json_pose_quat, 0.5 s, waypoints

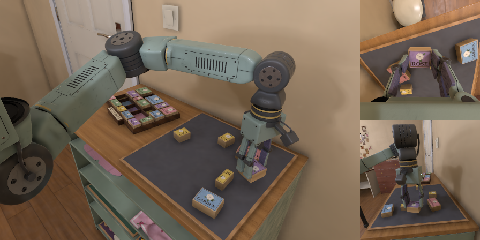R 587 -371 80, 0 0 -100, -86 51 0, 51. Base. Camera 107 -429 494, 73 42 -53, 50 -87 0
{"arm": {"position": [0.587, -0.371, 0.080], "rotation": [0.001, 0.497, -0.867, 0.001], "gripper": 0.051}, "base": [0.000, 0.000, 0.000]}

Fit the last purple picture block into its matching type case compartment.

{"arm": {"position": [0.636, -0.198, 0.097], "rotation": [0.001, 0.712, -0.702, -0.002], "gripper": 0.041}}
